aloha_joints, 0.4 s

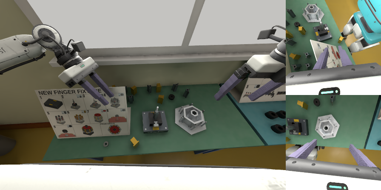R joints 96 76 -79 115 -81 104 -140, 379 -365 297, 1 0 -100, 0 -100 0, 128. L joints 88 58 -85 104 -57 82 127, 386 157 266, -26 -51 -82, -96 19 19, 40. Torso joints 398. Base. Head 1 52. Camera 145 1 600, 62 1 -79, 2 -100 0
[1.533, 1.005, -1.476, 1.815, -0.992, 1.435, 2.221, 0.31, 1.683, 1.323, -1.384, 2.003, -1.421, 1.823, -2.445, 1.00, 0.398, 0.000, 0.000, 0.000, 0.016, 0.907]

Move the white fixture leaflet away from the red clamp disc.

[1.531, 0.930, -1.464, 1.379, -0.806, 1.631, 2.248, 0.31, 1.684, 1.322, -1.384, 2.004, -1.420, 1.824, -2.443, 1.00, 0.398, 0.000, 0.000, 0.000, 0.016, 0.906]
